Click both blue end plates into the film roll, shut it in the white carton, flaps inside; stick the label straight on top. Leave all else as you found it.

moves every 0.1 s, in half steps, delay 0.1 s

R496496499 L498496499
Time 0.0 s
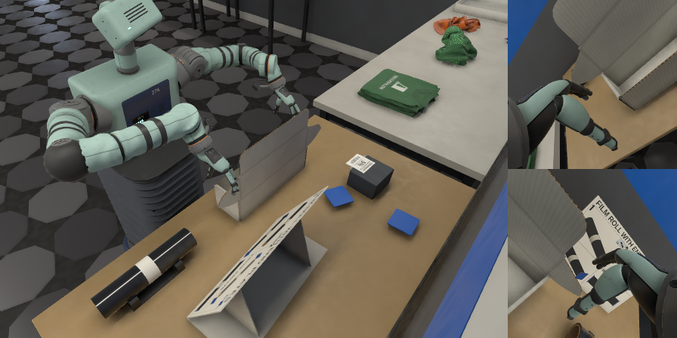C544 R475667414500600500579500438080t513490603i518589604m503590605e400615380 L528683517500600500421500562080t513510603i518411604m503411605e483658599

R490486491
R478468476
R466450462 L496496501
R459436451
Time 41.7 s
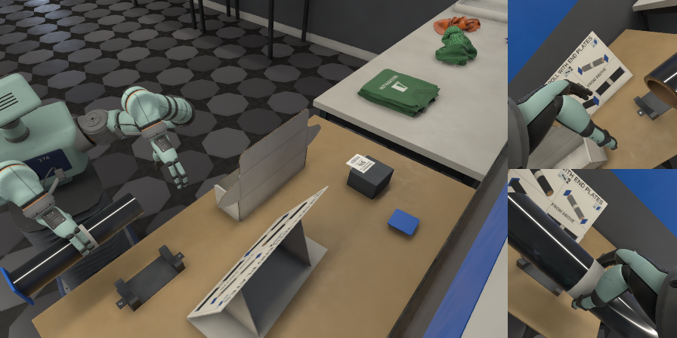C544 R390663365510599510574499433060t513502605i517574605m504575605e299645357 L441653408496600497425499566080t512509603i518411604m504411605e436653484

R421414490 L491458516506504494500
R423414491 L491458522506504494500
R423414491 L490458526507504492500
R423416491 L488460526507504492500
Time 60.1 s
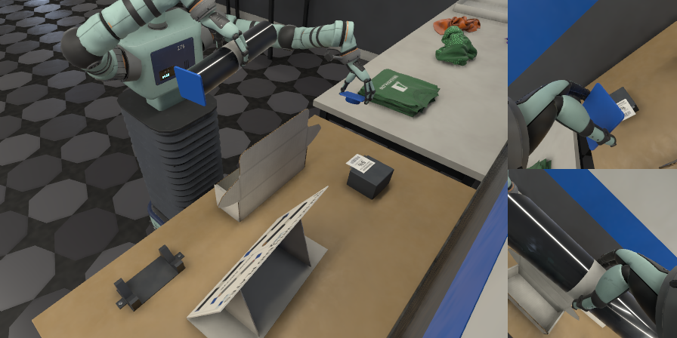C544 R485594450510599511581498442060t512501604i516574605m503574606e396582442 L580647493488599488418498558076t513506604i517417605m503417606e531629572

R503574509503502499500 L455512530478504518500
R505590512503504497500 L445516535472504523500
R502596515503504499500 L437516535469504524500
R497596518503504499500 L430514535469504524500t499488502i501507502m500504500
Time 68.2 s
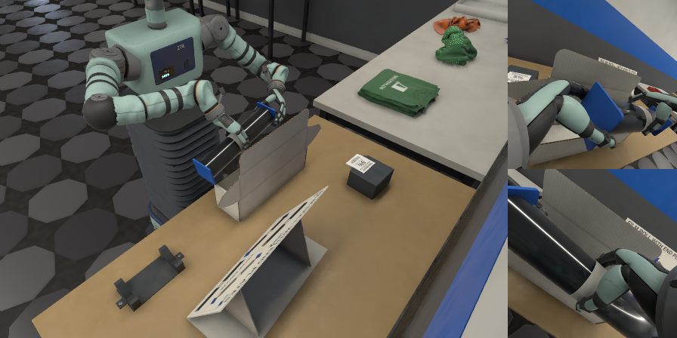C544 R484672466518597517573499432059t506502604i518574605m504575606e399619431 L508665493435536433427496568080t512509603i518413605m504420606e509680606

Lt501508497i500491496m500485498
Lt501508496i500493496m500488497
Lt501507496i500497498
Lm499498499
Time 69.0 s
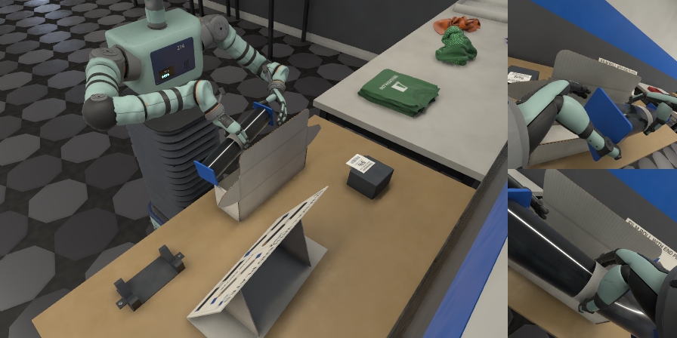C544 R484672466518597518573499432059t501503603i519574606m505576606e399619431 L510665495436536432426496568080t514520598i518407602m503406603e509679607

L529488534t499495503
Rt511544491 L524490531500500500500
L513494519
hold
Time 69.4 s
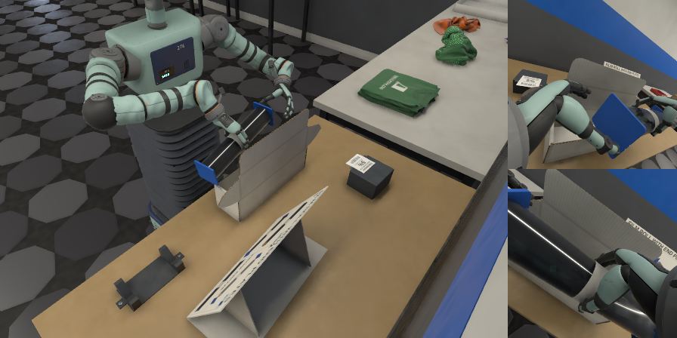C544 R484672466518597517573499432059t503503604i519574605m505576606e399619431 L515664501437536432426496567080t513516601i518407602m503406603e510676613

hold
Rt510545491
L499496502
R497494501 L512496516
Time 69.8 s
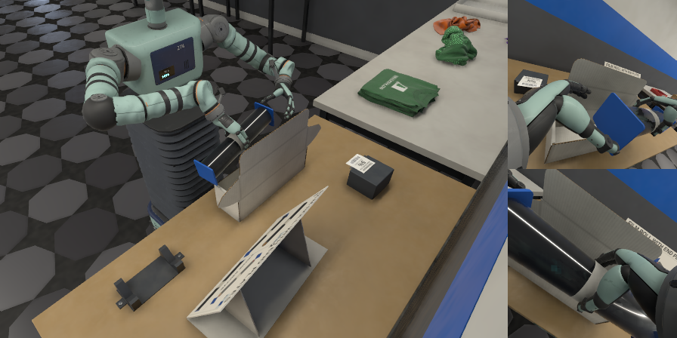C544 R484672466518597518573499432059t504503604i519574605m505575606e399619431 L516664501437536432426496567080t513515601i518407602m503406603e510676613

R501494503 L525494533
R524496503493504502500 L524488531499502491500
R553498506484508503500 L513478519498504480500
R575506507480510504500 L510468514498504472500
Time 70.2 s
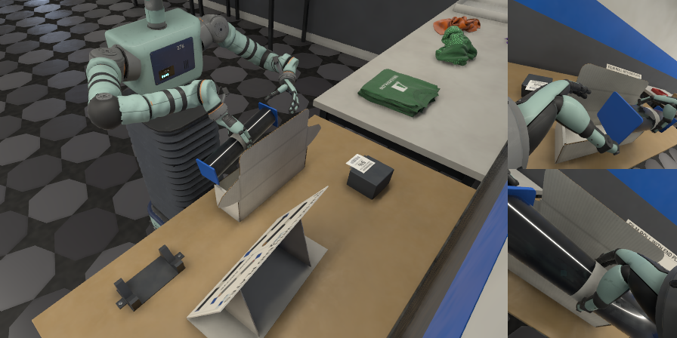C544 R490673466517598512571496430059t505502604i519574605m505575606e407619434 L520661506438540432427502568080t513515601i518407602m503406603e511672618

R586516506477512505500 L511462512497506468500e513484500
R566534502482508503500t509545490 L511462505498506466500e515486492
R534552498492504500500 L509464497496506465500t499498501i500503502m500503501
R512560495496502499500 L505464489497506463500t499492503i500508503m500508502
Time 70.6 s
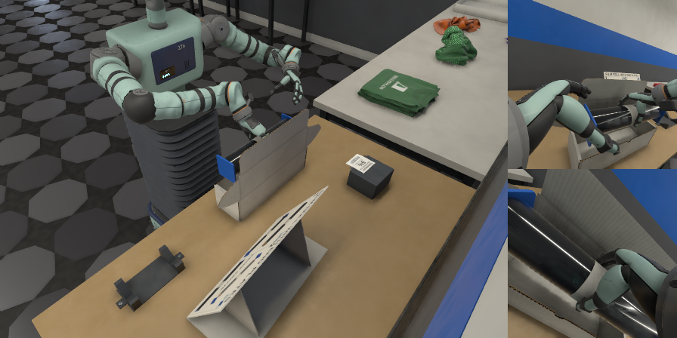C544 R505682466514599499567490427060t507502604i519574605m505575606e422624442 L524655507447553434433522571080t513515601i518407602m503407604e514669617

R502562494 L503466482497506463500t500488504i500513503m500512502
R499562496 L505470478496506465500t500489503i500512502m500511501
R499560497 L508472475496506465500t500492501i500507500m500506500
R499558497e503536509 L508472473498506466500i500503500m500505500
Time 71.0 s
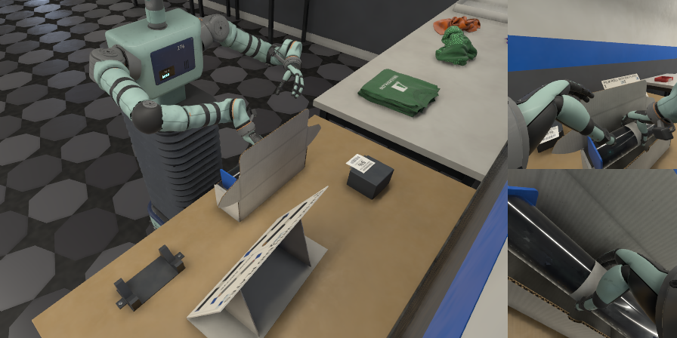C544 R506697465514599498567490427060t507502604i519574605m505575606e424634444 L527649503461565435445541573070t513503605i518421605m503419605e519666612

R498558499e505534512 L506472473498506466500t500497500
R498548499e503532511 L505474472496506465500t500494501i500505501m500503500
R496536501e501526509 L503474471496506465500t500498500i500501500m500501500
R496528501e502520507 L503474470496506465500i500499500
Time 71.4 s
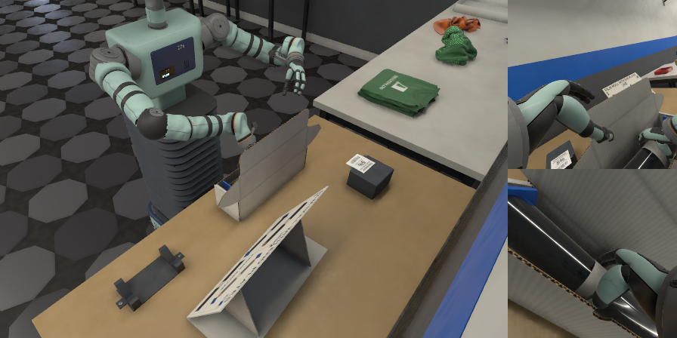C544 R507709465514599498567490427060t507502604i519574605m505575606e424641447 L529644496476572435462555574062t513498605i518424606m503422605e522663604

R496522499e502518507 L505476470496506465500
R497510501e501510504 L505478476497504470500
R497502501t504538494i498475496m499486497e501504503 L502482482498502479500t500501500
R496498501t501515500i499490500m500495500 L499488491500502487500
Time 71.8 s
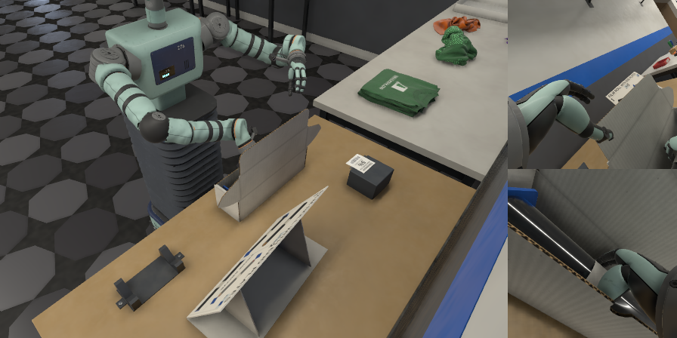C544 R507713465514599498567489427060t507502604i518574605m505575606e425643448 L531640490490574434478563574064t513499605i518422606m503422605e524661598

Rt500499500i500501500m500501500
Rt500499500
Rt500498500i500501500m500501500
Ri500501500m500501500
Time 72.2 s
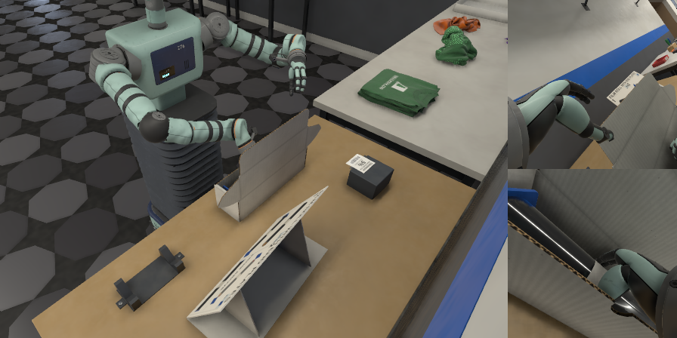C544 R507713465514599498567489427065t507499604i519577605m505577606e425643448 L532639490491575434479563575065t513500605i518422606m503422605e524661598

Rm500501500
Rt501500500
hold
Rt506502501i499500500m499499499
Rt505506501m499496499
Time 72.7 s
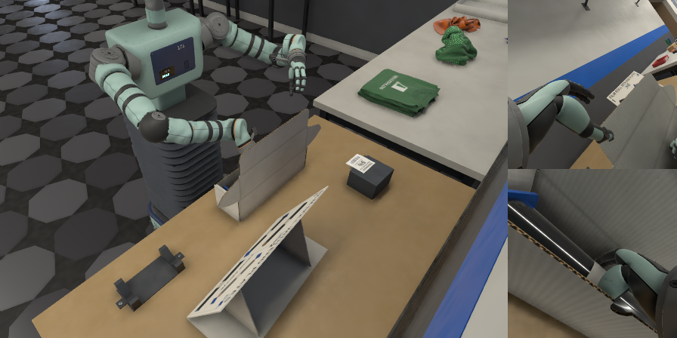C544 R507713465514599498567489427066t508499604i518578605m505578606e425643448 L531639490491575434479563575065t513500605i518422606m503422605e524661598

hold
Rt502507501i500495501m499498500
Rt502524499i500484500m500492499
Rt503540493i499473497m500486498
Rt504546490i499470496m500484498
R497492497501494498500t504546489i499470495m500483498
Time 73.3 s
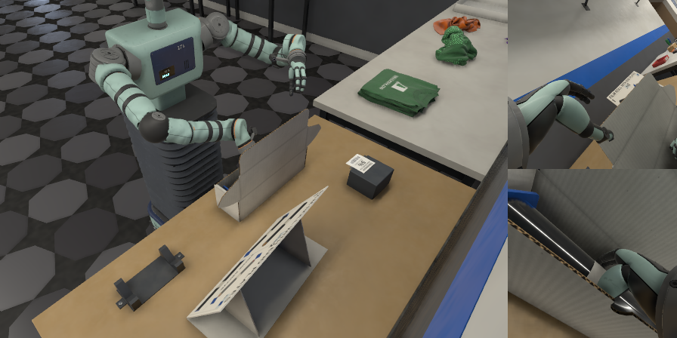C544 R507713465514599499567490427061t511502605i518575606m504576605e425643448 L531639490491575434479563575065t513500605i518422606m503422605e524661598

R495486494501486498500i499470495
R495490496500488500500
R497498497500494500500t503538493i500475497m500486498
Rt501515500i500490500m500495500
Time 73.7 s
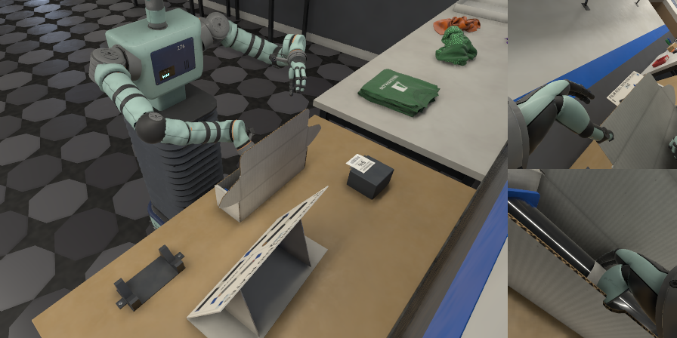C544 R506713464514599500573490432060t510503605i518576606m504576605e423642446 L531639490491575434479563575065t513500605i518422606m503422605e524661598

Rt500499500i500501500m500501500
hold
hold
hold
R496494501t500499500i500502500m500502500 L491490476501500498500
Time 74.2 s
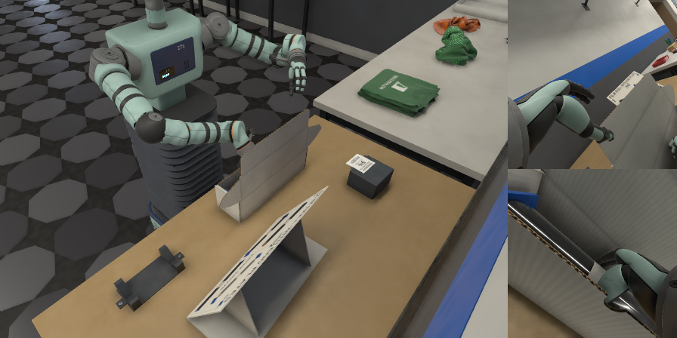C544 R506713464514599500573490432065t510500604i518578605m504578605e423642446 L531639490491575434479563575065t513500605i518422606m503422605e524661598

R495488503 L482484450501500496500
R496472501m500502499 L477478432501498496500
R496452501t501499500m500501500 L474474421502498494500e500488412
R495428503 L469476413504498493500
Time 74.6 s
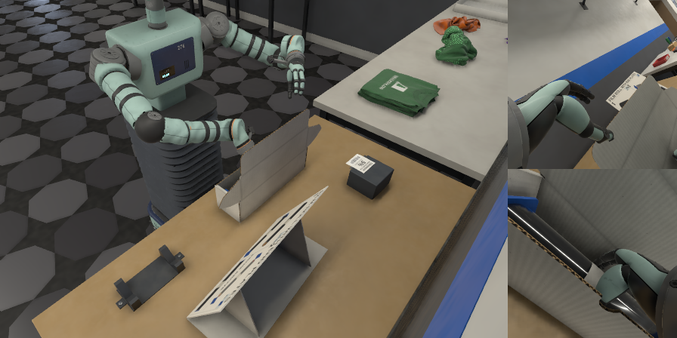C544 R506708464514599500573490432067t510499605i518579605m504580605e422639444 L529636478493576435480563575065t513500605i518422606m503422605e525658583

R493416502500498500500t501497500i500502500m500503500e494446486 L467480412504498495500
R485418502503492499500t501490498i500507499m500508500e482444478 L469484423502500494500
R475428499506484495500t501489498i500511498m500510499e461454469 L474488435501500496500
R468450496511474493500m500508499 L475492440503498497500
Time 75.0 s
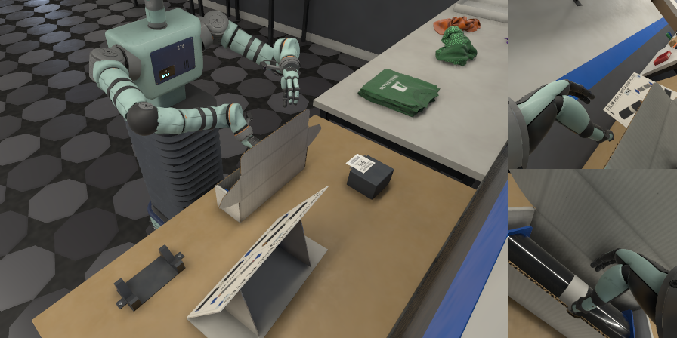C544 R504692464516599502575489435077t511494604i518584605m504585605e417628439 L523633460496578437482561577065t513500605i518422606m503422605e523654565

R461472492513468492500t501496499 L474492442
R457484489514466490500 L472496441501498496500
R459488489514466490500 L471496439501498496500
R458488487512468487500 L469496438503498499500
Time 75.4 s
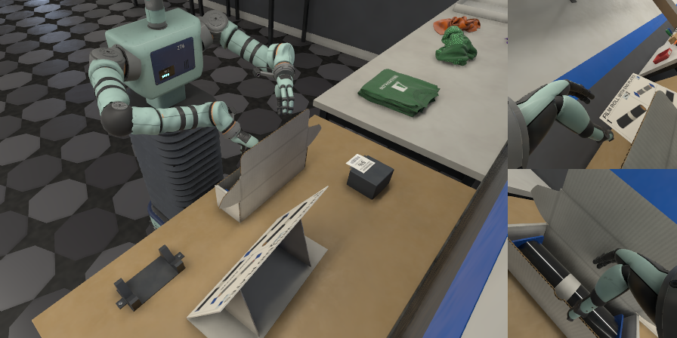C544 R496686463520597515588488454080t512488603i518591603m504591604e401626432 L517633447498579439483560578065t513500605i518422606m503422605e519650553

R459486483512470481500i500499500 L470498442503498499500
R460488479510474474500t500495497i500505497m500505497 L471500451501498496500
R463490476506480468500t500490494i500511493m500511493 L473500458501496498500
R470490474504488466500t500490494m500510494 L476502463
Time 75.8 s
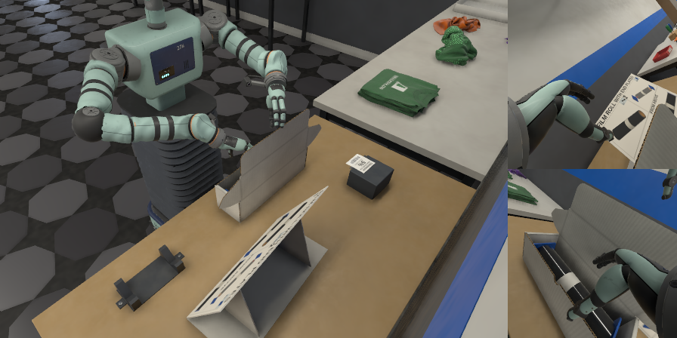C544 R488683459532591527593476472080t512486602i518592602m504593603e384629428 L511633434500580441483559579065t513500605i518422606m503422605e512647542

R475492473503496463500t498493496 L479502468500498500500
R479496473502502461500t500497498 L481502475
R483496474502504461500 L480500477501498498500
R487498475501506463500 L482500478
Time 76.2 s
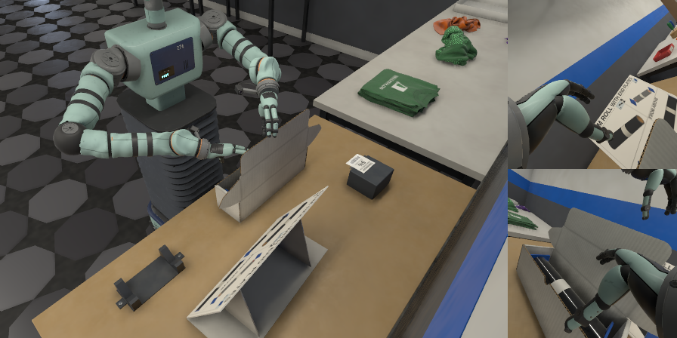C544 R484681453555578529583452474080t512478597i518601597m504602598e368646431 L507635426501581441481558579065t513500605i518422606m503422605e508645536

R489498474499510462500 L481502479502498501500e487482481
R491500474499512462500 L481502479e491476482
R491500474499512462500 L483500480500498500500e487480481
R491500474499514462500 L481500479500498500500e479486479
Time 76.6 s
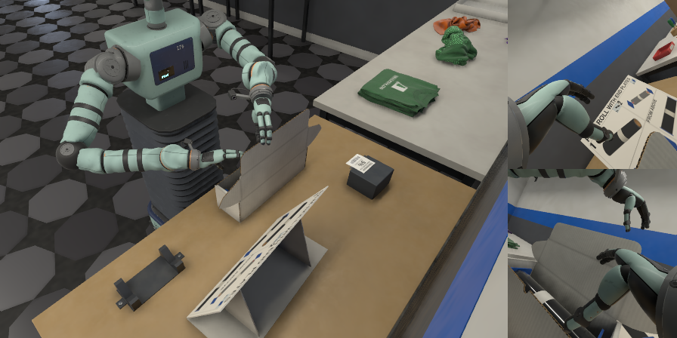C544 R482680446576560525565431469080t512477596i518601597m504602598e360669443 L502636421502582442480557580065t513500605i518422606m503422605e505641532

R491500474499514462500 L481502479500498500500e477488478
R492502472499512462500 L484502484500498500500
R491502474501512463500 L489500488
R492502479501512469500 L495498496
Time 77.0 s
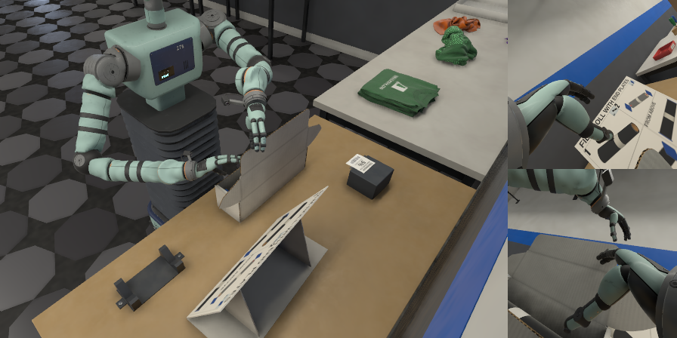C544 R481679440591536517540415465080t512477596i518601597m504602598e362687460 L499637416503582443479557580065t513500605i518422606m503422605e501639529

R496502486501510477500
R497500495 L499496504
hold
hold
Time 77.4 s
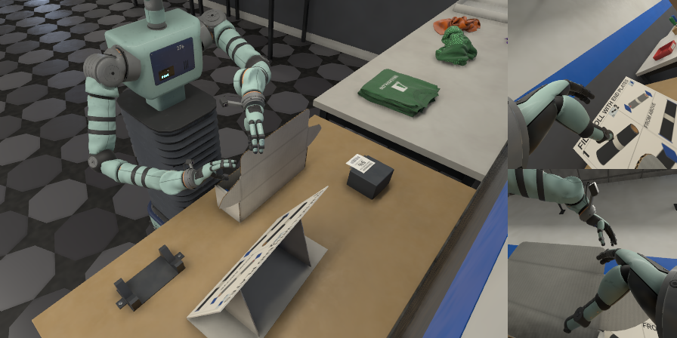C544 R480679437596524513527411463080t512477596i518601597m504602598e365691466 L498637415503582443479557580065t513500605i518422606m503422605e500638528

hold
hold
R501496503498500499500
L502496507
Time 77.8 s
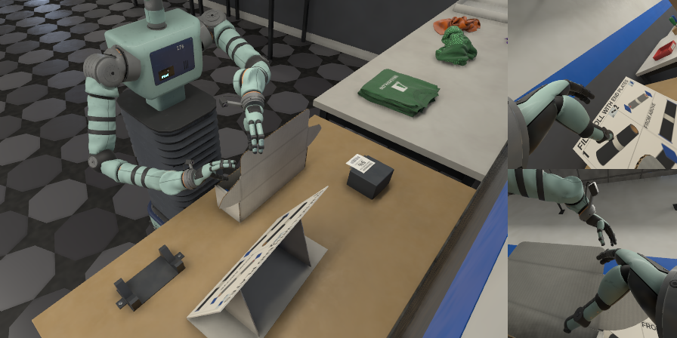C544 R480679436596524512526411463080t512477596i518601597m504602598e365691466 L498637415503582443479557580065t513500605i518422606m503422605e500638528

L504496508
hold
hold
R501514503503500503500 L498524506
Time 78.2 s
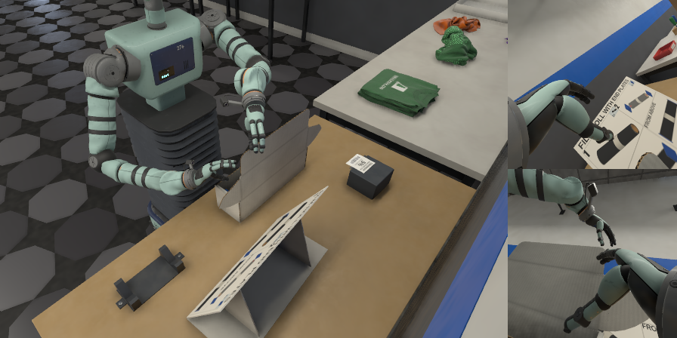C544 R480679436596524512526411463080t512477596i518601597m504602598e365691466 L499637415503582443479557580065t513500605i518422606m503422605e501639529

R504532501508500509500 L498550508
R506534500511500512500 L495554511
R506530500512500514500 L489546515
R504520499517500518500 L478526523
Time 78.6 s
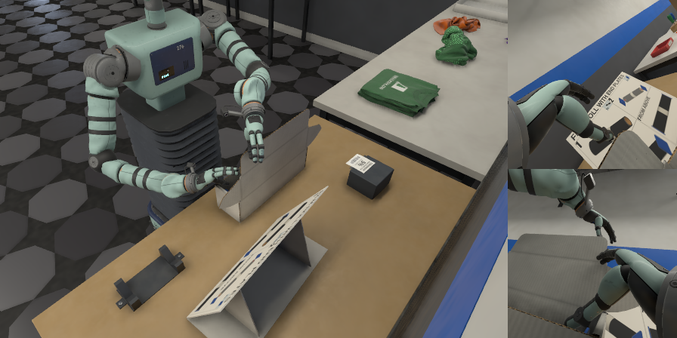C544 R481687436594530514533416457080t512477596i518601597m504602598e365691465 L497648417503582442479557580065t513500605i518422606m503422605e501647531

R503510499520500523500 L470508528
R502504501517500520500 L467504532e510516516
R504502499514500517500m498501500 L466510534e516512517
R505504497510500514500 L469516532498500499500e511522520
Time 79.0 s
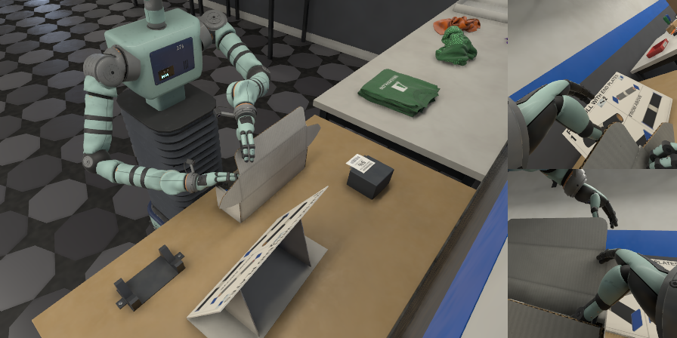C544 R481689436589541519544428446080t511479597i518601597m507599598e363687459 L491651423503582442479557580062t511497605i518422606m503422605e503652535

R505502497t502499499 L472520531494500498500e508526521
R504500499505500506500t503498498m494504499 L474528530488500498500t504506499e508534528
Rt503497498m493505499 L475534528480500496500t504508499e498550533
Rt503496498m492506499 L480542525475500494500t505510499
